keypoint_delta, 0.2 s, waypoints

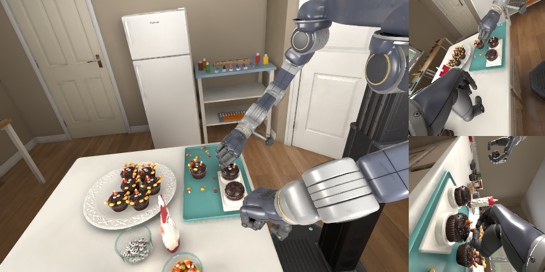R 5 500 615, -71 70 -11, -14 -29 -95, 1, tips 17 34 107, 19 56 108, 7 44 65, -10 43 58, -22 41 52. L 92 427 307, 1 100 1, 62 0 -79, 8, tips 17 -30 106, 18 -64 108, 6 -43 74, -10 -40 66, -22 -39 60. Base. Camera 575, -5 52 86, 100 10 0

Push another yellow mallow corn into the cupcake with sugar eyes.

R503504501500500494501502503t501504498i501496498m500500501r500500500l500500500 L500500500503500497497500504t500500500i500500500m500500501r500500501l501500501 B500500500
